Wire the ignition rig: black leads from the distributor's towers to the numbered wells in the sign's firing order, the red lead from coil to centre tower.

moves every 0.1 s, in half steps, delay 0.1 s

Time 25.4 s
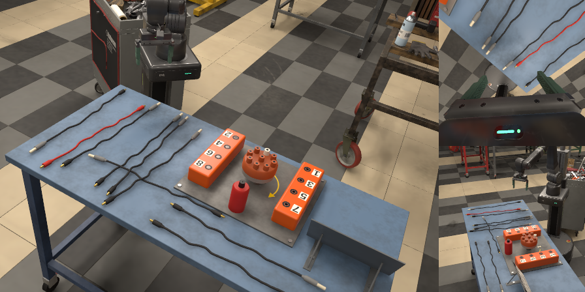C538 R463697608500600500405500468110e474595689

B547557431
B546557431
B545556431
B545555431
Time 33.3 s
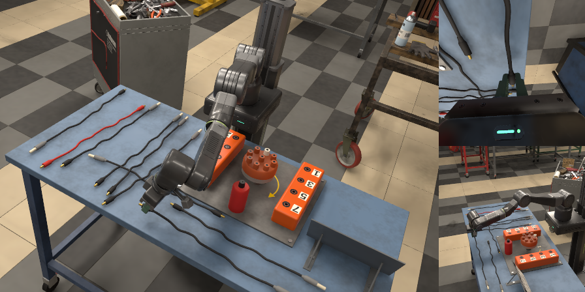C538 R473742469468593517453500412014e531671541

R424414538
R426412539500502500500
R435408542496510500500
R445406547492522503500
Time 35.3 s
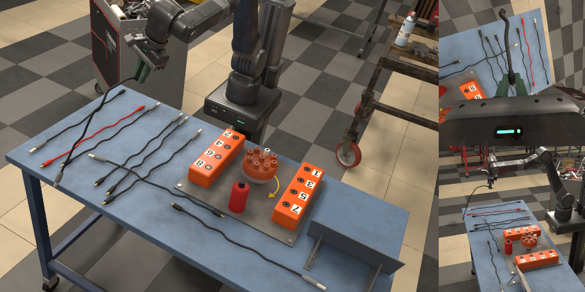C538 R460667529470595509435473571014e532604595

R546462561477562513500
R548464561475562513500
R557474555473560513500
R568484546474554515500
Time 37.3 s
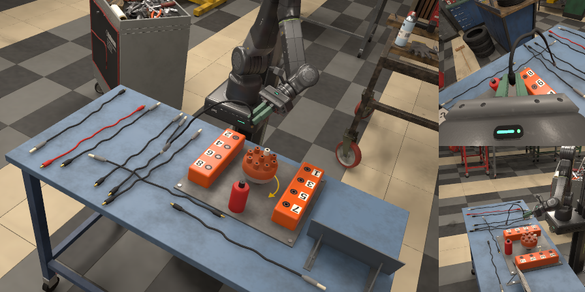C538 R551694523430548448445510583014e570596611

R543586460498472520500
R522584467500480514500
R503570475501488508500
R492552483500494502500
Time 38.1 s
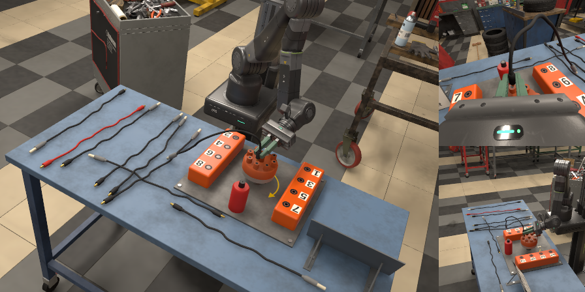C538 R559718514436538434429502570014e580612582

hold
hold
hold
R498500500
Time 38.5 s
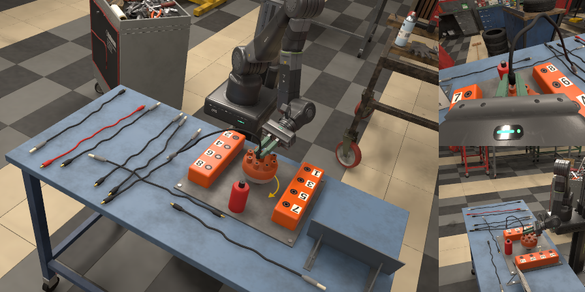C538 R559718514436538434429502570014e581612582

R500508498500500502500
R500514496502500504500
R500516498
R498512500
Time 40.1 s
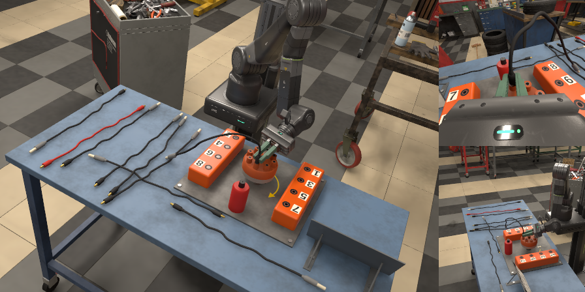C538 R559722513434536433429500570014e583616577

hold
hold
hold
R498504502
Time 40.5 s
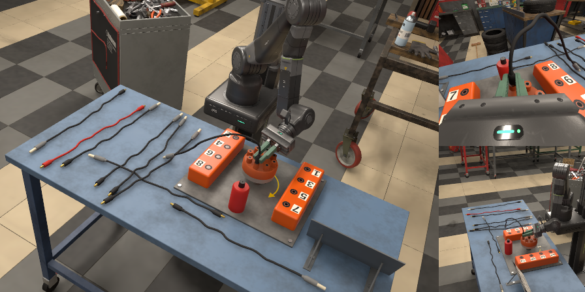C538 R559722513435537434429500570014e582616578

hold
hold
R500504504
R500504502
R498504500
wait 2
R496504502
hold
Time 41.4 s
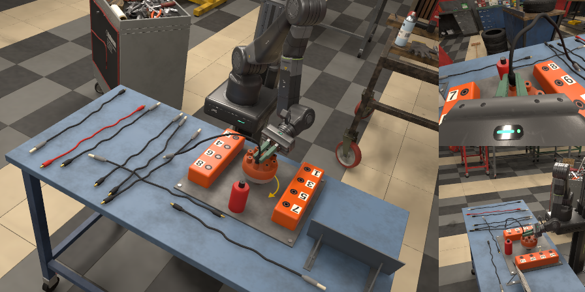C538 R559722513435537434429500570014e582615578

R497504504
hold
R499504506502500500500
hold
R501504506
hold
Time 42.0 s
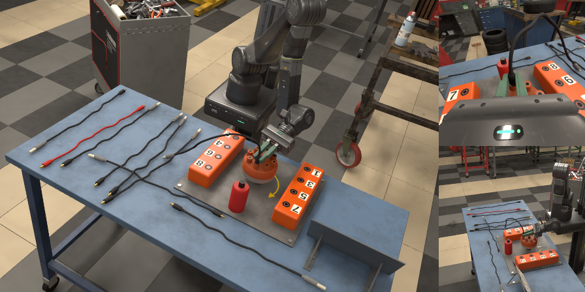C538 R559722513435536433429500570014e582616578

R502504504
hold
R504504503
R502504502
R502504500
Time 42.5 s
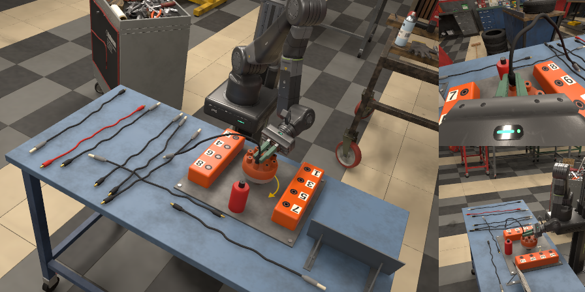C538 R559722513434536434429499570014e583616577

hold
R502504498
R500504498
R498504496
hold
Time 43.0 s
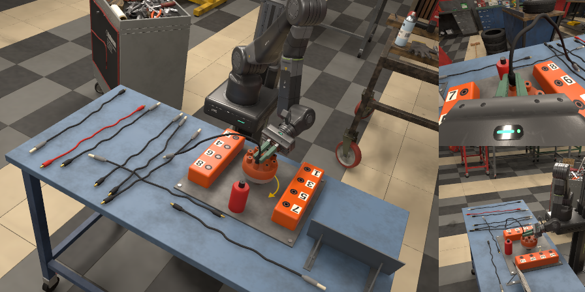C538 R559722513434537434429499570014e583616577

R496504499
R494504499
hold
R492504499
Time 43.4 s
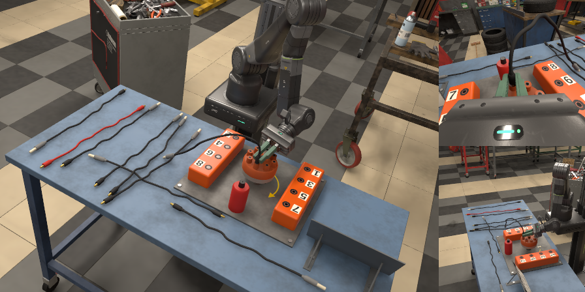C538 R559722513435537434429499570014e582615578

R490504501
R490504503
R493504505
R491504505
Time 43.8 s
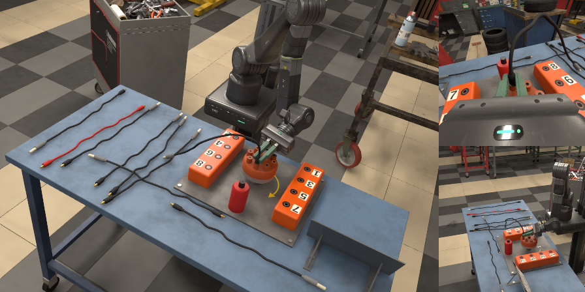C538 R559722513435537433428500570014e582615578

R491504507
R493504509
R495504509
R495504511
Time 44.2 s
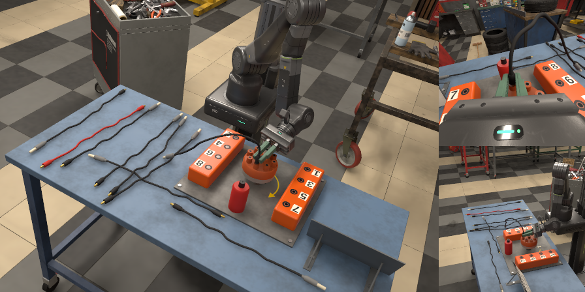C538 R559722513436537433428501569014e582615578

R497506510
R499506510
R501504510504500500500
R501504506504498500500
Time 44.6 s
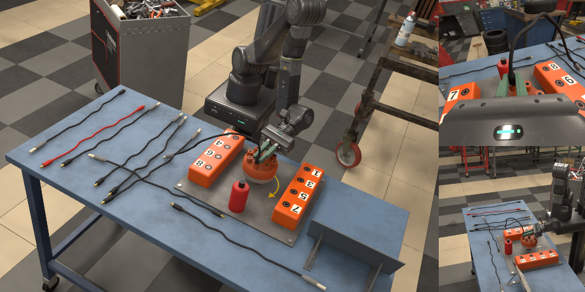C538 R559722513435536433428501570014e582616577

R500504504504496500500
R500504500504496498500
R500504498
hold
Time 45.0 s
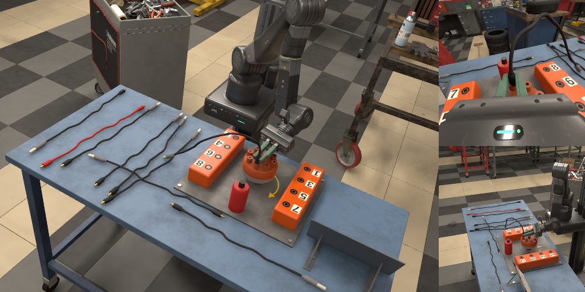C538 R559722513437536432427500568014e581615577

R500504498
hold
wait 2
R501504496
R501504494
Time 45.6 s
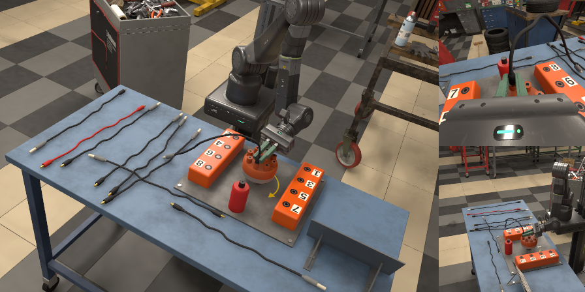C538 R559722513437537432427499568014e581615578

R503504492
R501504490
hold
R499504494500500498500
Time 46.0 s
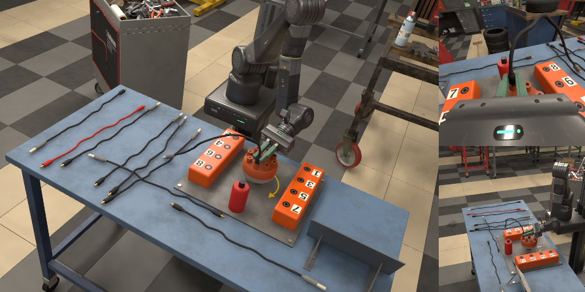C538 R559722513436537433427499568014e581615578

R498506498502502500500
R498508500504502500500
hold
R496510500506500497500
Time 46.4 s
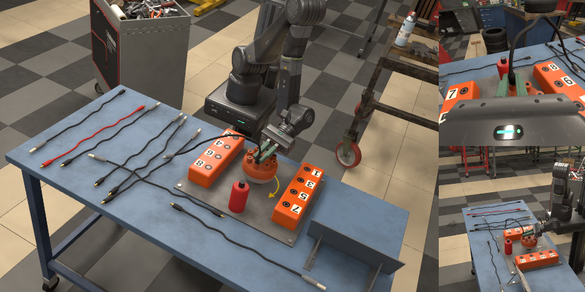C538 R559722513435537434428498569014e582615578

hold
R496512502
R496514502
R498500500500500500500
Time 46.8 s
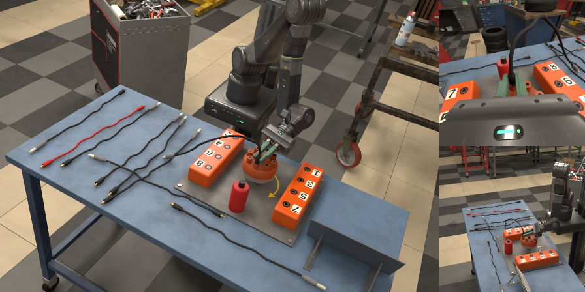C538 R559722513435538434428497569014e582615578

hold
hold
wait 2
R498506500
R498512500
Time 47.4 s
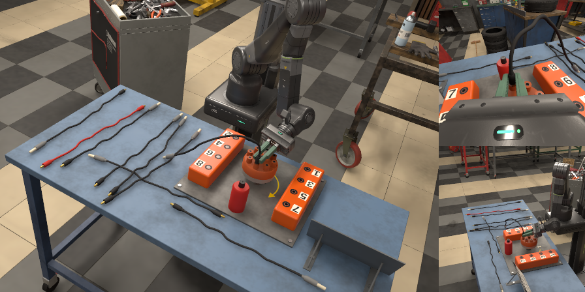C538 R559722513435538434428497569014e582615578

R498518500
R498522500
R498522500
R498524500
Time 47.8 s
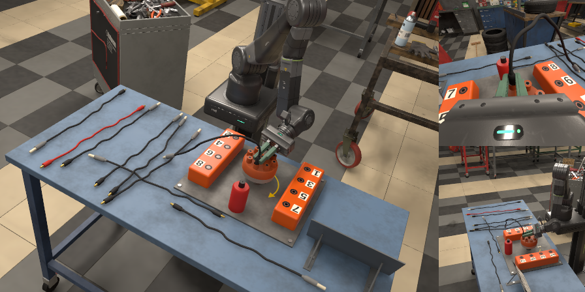C538 R559723513435536434428498569014e583617576

hold
hold
R498514498
R498506498507498495511
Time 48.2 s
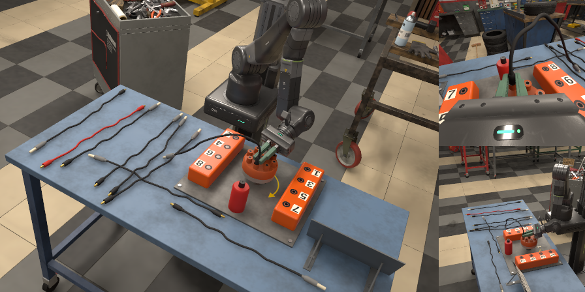C538 R559723513434535433428498570014e583617576

R498504500
R498504500504500498500
hold
hold
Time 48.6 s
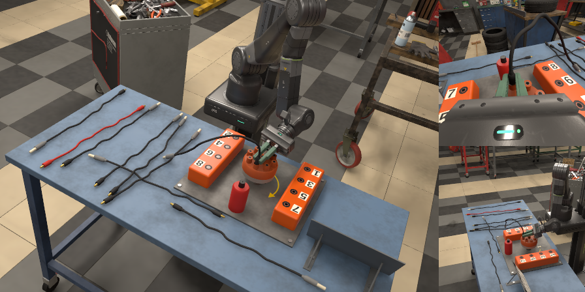C538 R559723513435537434428498569022e582616577

hold
hold
R498498502
hold
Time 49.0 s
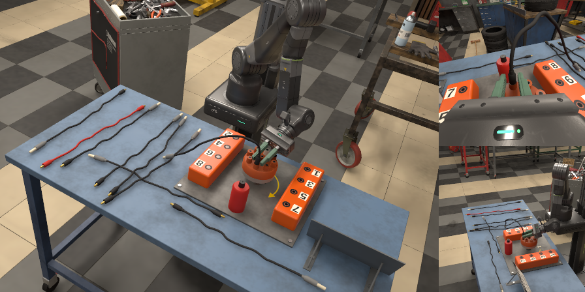C538 R559724512435538434428497569025e582616577

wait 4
R498500500
hold
hold
hold
R516490518
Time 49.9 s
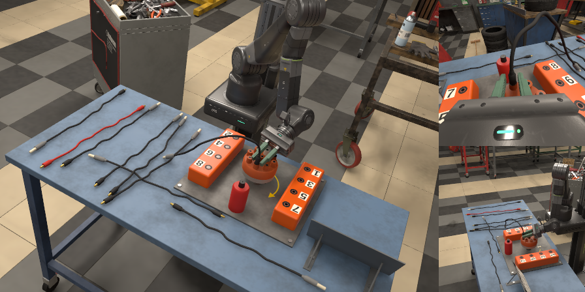C538 R559724512435538434428497569025e582616577

R535478536
R549466554504498503500
R553460568513496506512
R537456570530490510500
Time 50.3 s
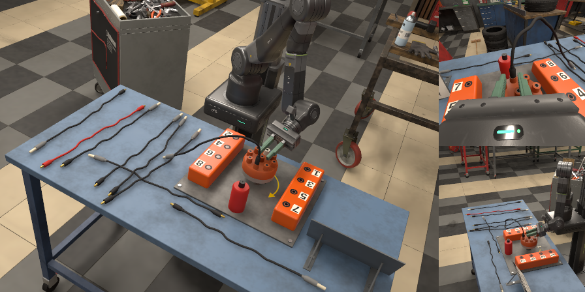C538 R566720519435539434427496569025e587612584

R514460563544486515521
R486466548552486512500
R464474535555486505500
R446480523555488501500
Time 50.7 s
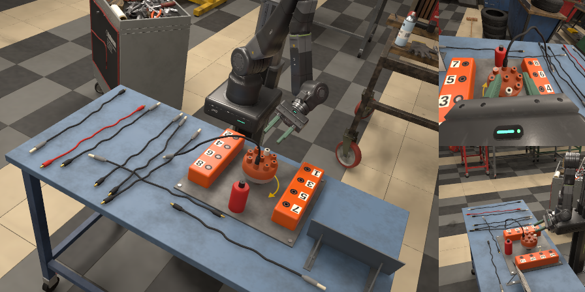C538 R570711532437551442423470556046e584601603

R433486514550488500500
R426490507548486496500
R420492506546484494500
R418492504541482493500
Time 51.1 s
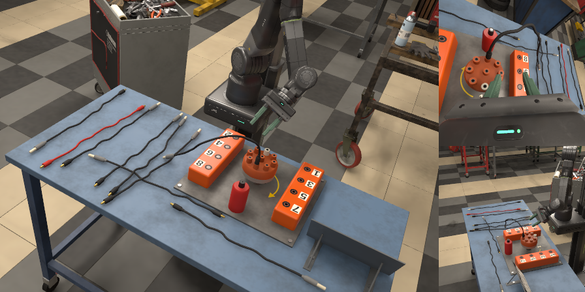C538 R556708536443572460418453533046e571595613

R415494500537480493500
R413500499535478494500
R413506497535476494500
R415514494538474495500
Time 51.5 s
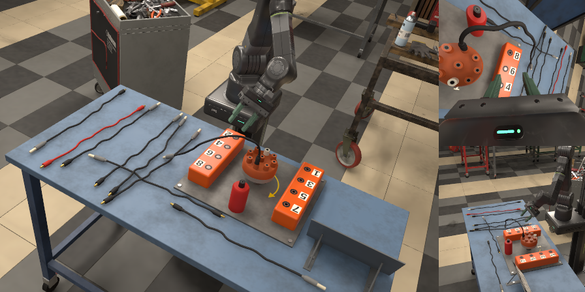C538 R538707535452584475412452506046e563594615

R415520494538472495500
R413526497537470491500
R413532501539470489500
R418540504536468485500
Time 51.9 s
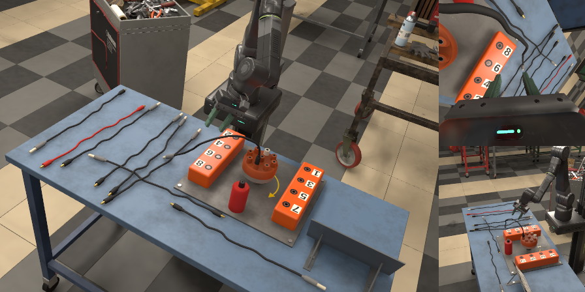C538 R519711534461592491412460475046e556596606

R420546506534466482500
R422552508528466480500
R427556509523466477500
R437560514517468478500
